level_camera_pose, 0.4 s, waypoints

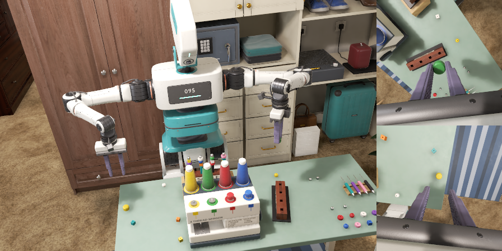R -414 1038 1283, -1 100 0, -99 -1 -11, 45. L 316 958 1345, 0 100 0, 44 0 90, 28. Base. Camera 1270, -5 54 84, 100 9 0
R396760571499600500401499489045 L579740586500600500544500590028 B500500500

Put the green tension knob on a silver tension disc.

R396760571500600499401500489045 L550733563500600500520500598019
